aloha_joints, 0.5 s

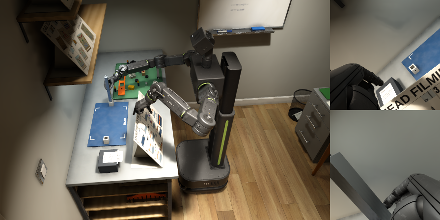R joints 63 33 -60 54 138 -34 4, 713 -135 168, 5 97 -22, 100 -5 0, 7, tips 13 26 104, 13 52 105, 6 38 53, -9 36 47, -18 35 43. L joints 134 73 -106 118 87 -81 45, 468 301 324, 0 0 -100, -100 0 0, 60, tips 13 11 103, 13 -88 104, 5 -37 62, -9 -34 55, -18 -33 51. Torso joints 691. Base. Camera 410 1396 1386, -5 -72 -69, -100 8 -2
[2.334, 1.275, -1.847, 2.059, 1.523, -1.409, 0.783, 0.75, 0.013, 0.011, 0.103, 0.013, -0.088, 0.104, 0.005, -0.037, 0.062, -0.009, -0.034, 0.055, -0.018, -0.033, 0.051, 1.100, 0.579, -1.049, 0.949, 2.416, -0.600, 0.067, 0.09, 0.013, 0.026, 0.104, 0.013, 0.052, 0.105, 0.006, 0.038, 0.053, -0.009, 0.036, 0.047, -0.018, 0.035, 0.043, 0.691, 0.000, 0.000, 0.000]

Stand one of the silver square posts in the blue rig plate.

[2.334, 1.275, -1.847, 2.059, 1.523, -1.409, 0.783, 0.74, 0.013, 0.010, 0.103, 0.014, -0.089, 0.104, 0.005, -0.037, 0.062, -0.009, -0.034, 0.056, -0.018, -0.033, 0.051, 1.090, 0.574, -1.041, 0.940, 2.418, -0.604, 0.054, 0.00, 0.015, 0.045, 0.097, 0.016, 0.033, 0.097, 0.006, 0.037, 0.053, -0.009, 0.036, 0.047, -0.018, 0.034, 0.043, 0.691, 0.000, 0.000, 0.000]
